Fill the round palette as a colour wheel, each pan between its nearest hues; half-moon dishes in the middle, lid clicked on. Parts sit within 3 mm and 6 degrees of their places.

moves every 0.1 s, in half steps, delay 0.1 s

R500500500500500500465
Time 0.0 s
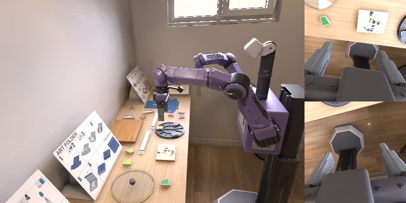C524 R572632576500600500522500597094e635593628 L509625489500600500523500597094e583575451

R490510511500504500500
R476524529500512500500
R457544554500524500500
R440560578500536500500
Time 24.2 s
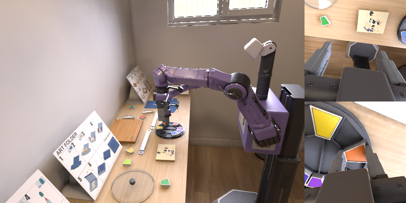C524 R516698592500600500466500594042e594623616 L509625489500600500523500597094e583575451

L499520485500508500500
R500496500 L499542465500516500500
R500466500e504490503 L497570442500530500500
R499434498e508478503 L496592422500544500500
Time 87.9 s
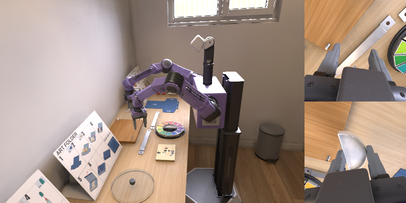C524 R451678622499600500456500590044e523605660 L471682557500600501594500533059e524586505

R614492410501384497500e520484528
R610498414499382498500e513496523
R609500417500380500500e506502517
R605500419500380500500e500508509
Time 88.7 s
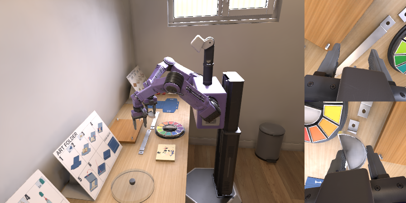C524 R491676592499600500407499463044e527602666 L471682557500600501594500533059e524586505

R619506410500384500500e473520457
R619524410500392500500e468528442
R611542416499404498500e464536435
R580558440499428498500e468546447
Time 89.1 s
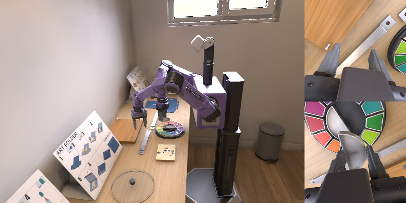C524 R512679575499600501455500411044e522606659 L471682557500600501594500533059e524586505

R545560465497452499500
R517544485497476499500
hold
hold
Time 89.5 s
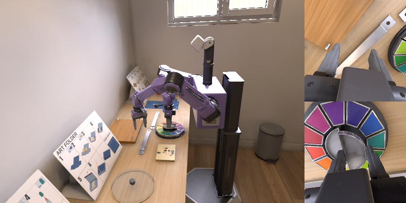C524 R520688569500600499482500402044e517613651 L471682557500600501594500533059e524586505

R500500500
hold
R501504502
R501520502
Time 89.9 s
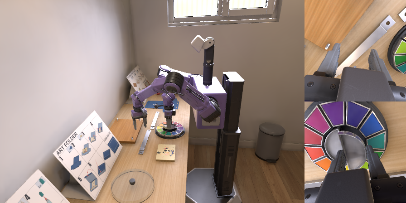C524 R521688569500600499482499402044e517614651 L471682557500600501594500533059e524586505

R501536502503500501500
R502540499
R502532499
R500520500
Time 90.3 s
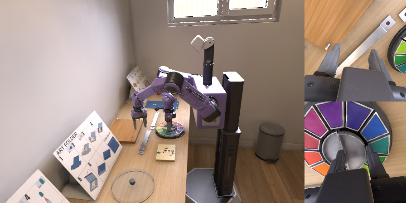C524 R521694569500600501482501402044e516616649 L471682557500600501594500533059e524586505

hold
hold
hold
R502498499500500500515 L499486479
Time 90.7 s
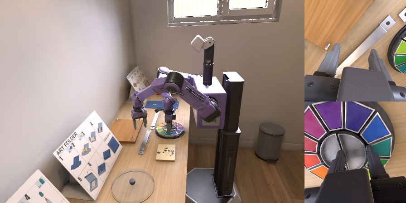C524 R521696569500600500482500402044e516617649 L471682557500600501594500533059e524586505

R501494502 L499476452
R499476503e503494510 L496478409
R495454509 L495490374
R481434534 L494498352e536510403
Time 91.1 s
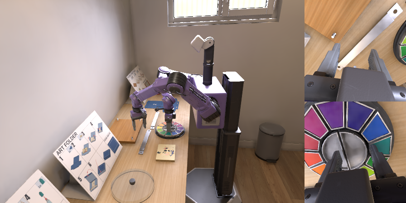C524 R521693569500600500482500402059e516617650 L470679546500600501594500533059e527585500

R464430564 L494500348e540518403
R447448594 L494500348e543522409
R439474613 L492500349e543526418
R434492622 L492500349e543530422
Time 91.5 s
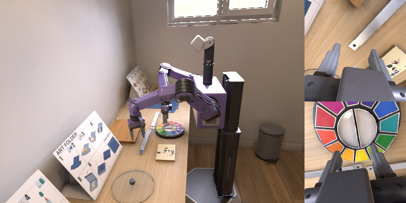C524 R514682581500600500482500402059e520612661 L469678518500600501594500533059e534588482

R434498622 L493500346e542534429
R433500620 L492500344e540536436
R437502614 L492502344e536538445
R450502595 L493500346e530538452
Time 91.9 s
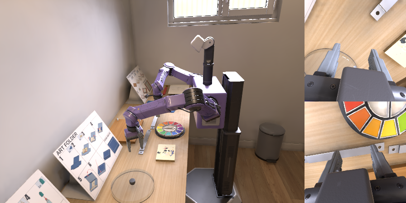C524 R502682603500600500482500402059e529616680 L468678490500600502595500533059e542594468

R462502569 L493500346e525538459
R479502539 L493504346e517540465
L492510353e507540472
L494518381e499536480
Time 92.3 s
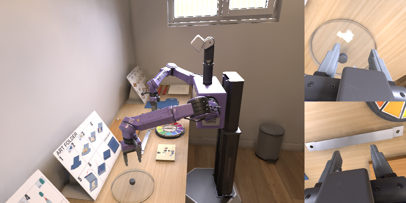C524 R496682615500600500482500402059e535619689 L466679462500600502594499533059e547602459

L495522416
L498516454
L498506481496500502500
hold
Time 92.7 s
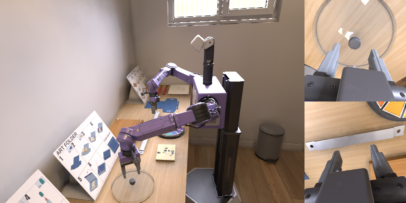C524 R495682615500600501482501402059e535619689 L466682448500600501595499533059e547607456

L500498500
hold
L500504500
L498530501
L499560503
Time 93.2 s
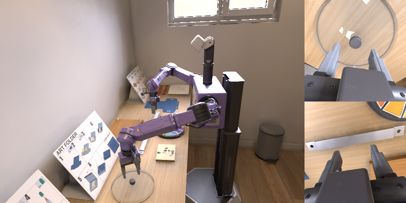C524 R495682615500600501482501402059e535619689 L466682448500600500594500533059e547607456

L501572502
L500566500
L500540500
hold
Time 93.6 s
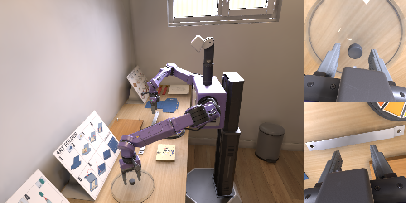C524 R495682615500600501482501402059e535619689 L465694448500600500595500533059e544610456

hold
hold
hold
L500500500500500500460
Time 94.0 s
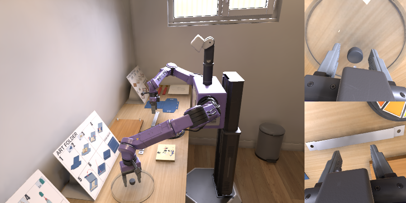C524 R495682615500600501482501402059e535619689 L465696448500600500594500533059e544611456

L500500500500500500460
L500500500500500500460
L500500500500500500470
L500494500
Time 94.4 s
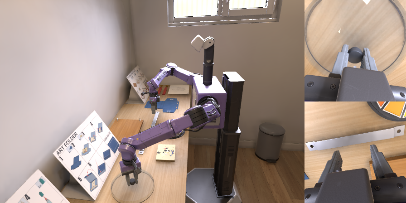C524 R495682615500600501482501402059e535619689 L465696448500600500594500533028e544611456

L500472500
L500440504e513484500
L501404521e520466506
L505384544e523454511
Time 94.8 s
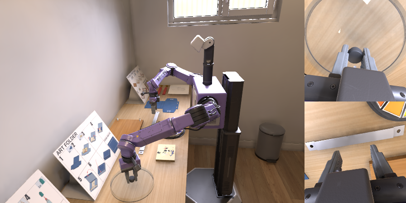C524 R495682615500600501482501402059e535619689 L465690449500600500594500533028e545610456

R501498502 L508400582e518446520
L510432619e510448526
L514468644e499452531
L513488653e490454536
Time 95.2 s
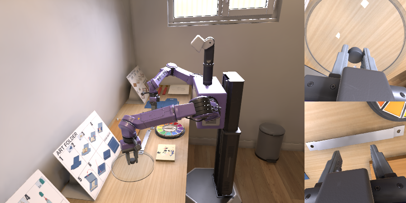C524 R495682615500600501482501402059e535620689 L467673468499600500594501533028e549599461

L516498654e481456540
L519500655e476458547
L525500654e478460551
L534500654e479460554
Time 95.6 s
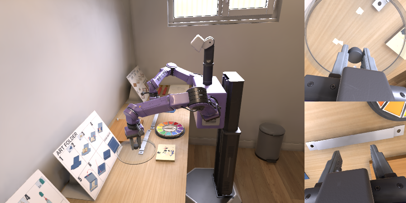C524 R495682615500600501482501402059e535619689 L470673492500600499594501533028e546593466

L544498652e482460555
L553498648e486460558
L564500642e491462560
L574500637e496462562
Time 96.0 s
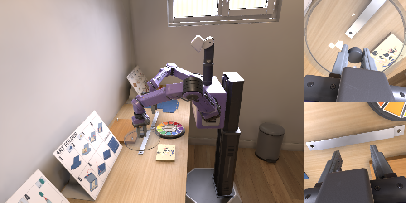C524 R495682615500600501482501402059e535619689 L478673519499600499594501533028e543585477

L584500633e502462564
L592498627e506464564
L598500622e511466566
L603500619e512468567
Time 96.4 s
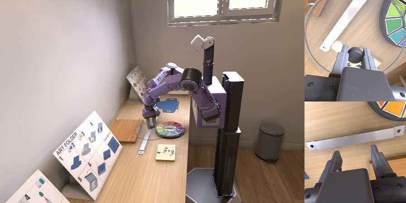C524 R495682615500600501482501402059e535619689 L493673543499600499594501533028e543578489

L606504615e507474565
L607510613e494484563
L601532605e484492574
L589554593
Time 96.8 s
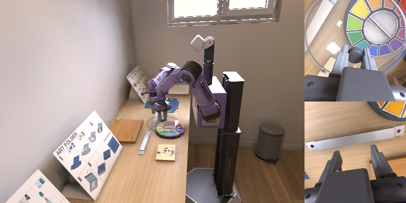C524 R495682615500600501482501402059e535619689 L511674564499600499594501533028e545572501

L561568564
L535564536
L515542513
L504520505
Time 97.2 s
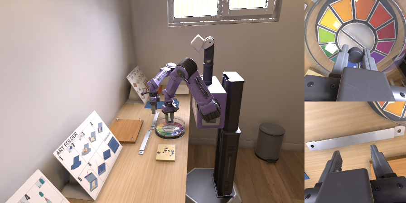C524 R495682615500600500482500402059e535619689 L522685575499600500595501533028e541572516

hold
hold
hold
L499518498
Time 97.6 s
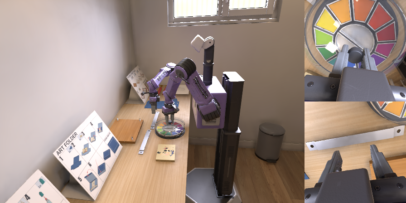C524 R495682615500600500482501402059e535619689 L522687575500600500595500533028e540573518

L501536497
L501542497
L500532500
L500518500
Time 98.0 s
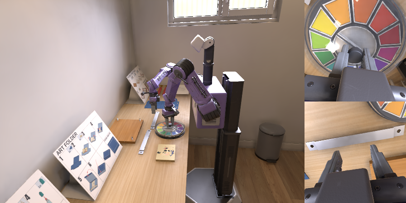C524 R495682615500600500482501402059e535619689 L522693575500600500595500533028e538574522

hold
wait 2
L500506500
L500512500
L500518500
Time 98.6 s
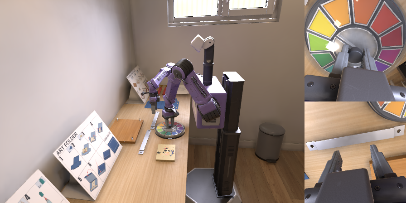C524 R495682615500600501482501402059e535619689 L522694575500600500595500533028e538575523

L500522500
L500526500
L500528500
hold
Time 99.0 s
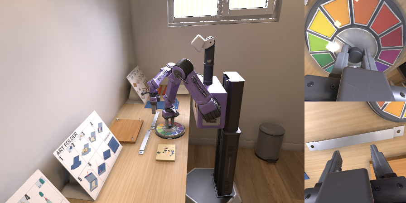C524 R496682615500600501482501402059e535619689 L522695575499600500595501533028e537575524

hold
L500516500
L500506500
L500494500
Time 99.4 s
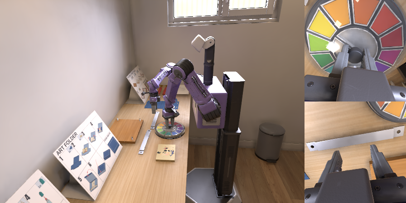C524 R496682615500600501482501402059e535619689 L522695575499600500595501533028e538575524

L502484499
L502482499
hold
hold
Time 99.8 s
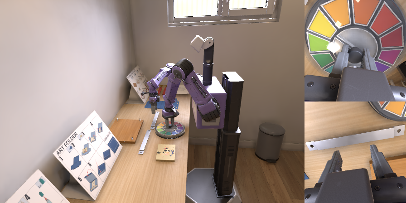C524 R495682615500600500482501402059e535619689 L522693575500600500595500533028e538574522

hold
hold
L500502500
L500508500
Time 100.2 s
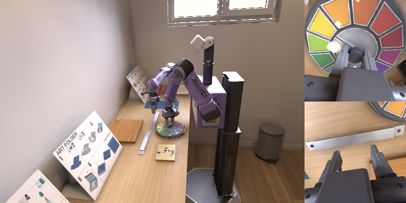C524 R495682615500600500482501402059e535619689 L522693575500600500595500533028e538574522

L500508500
hold
hold
hold
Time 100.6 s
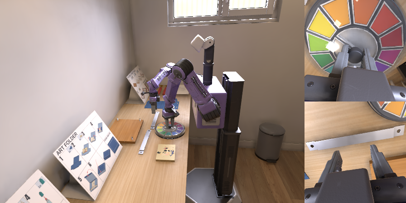C524 R495682615500600501482501402059e535619689 L522694575500600500595500533029e538575524

L500500500500500500540
L500500500500500500540
L500500500500500500527
hold
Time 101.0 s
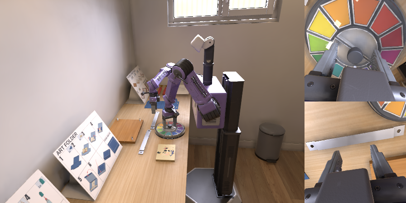C524 R495682615500600500482501402059e535619689 L522694575500600500595500533070e538575524

L499486498
L495458498e509494463
L476422496
L449394491
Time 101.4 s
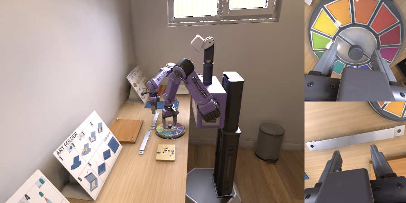C524 R495682615500600500482500402059e535619689 L521690575499600500595500533070e538574521

L423382483
L406380480
L409396481
L424418485
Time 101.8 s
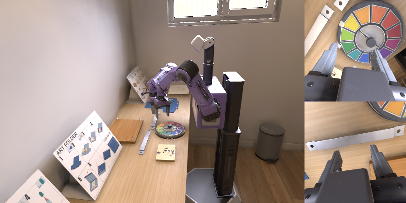C524 R495682615500600500482501402059e535619689 L505666572500600501595500533070e542573506

L451448490
L475474494
hold
hold
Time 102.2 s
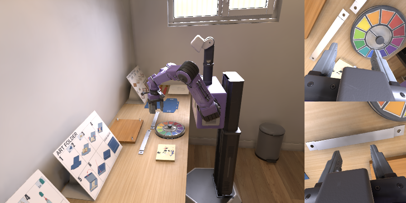C524 R495682615500600500482501402059e535619689 L499660570500600500595500533070e541573504

hold
hold
hold
hold
